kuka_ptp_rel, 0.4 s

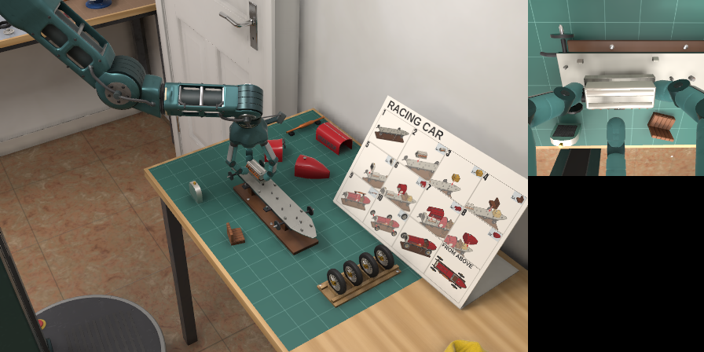R joints 25 32 54 39 -88 87, 529 -139 108, -1 -2 -100, -41 -91 2, 51, tips 0 -43 152, 41 24 152, -10 6 144. Torso joints 813. Base. Camera 65 -1184 997, 34 71 -62, 90 -44 -2

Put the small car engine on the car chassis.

PTP_REL {A1 0.44, A2 0.59, A3 -1.78, A4 0.61, A5 0.94, A6 -0.15}
GRIP(36.6)
